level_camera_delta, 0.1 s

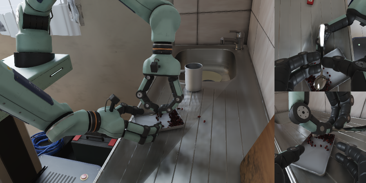R -16 428 600, 78 40 48, 46 15 -88, 78, tips 0 -51 176, 15 49 178, -15 50 178. L 29 388 588, -13 94 -32, -95 -3 31, 0, tips 0 14 159, 15 -8 161, -15 -8 159. Camera 469, -5 47 88, 99 11 0

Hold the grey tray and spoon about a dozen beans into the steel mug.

R500500500500500500501t500500500i500500500m500500500 L500500500500500500501t500496497i500501500m500502499
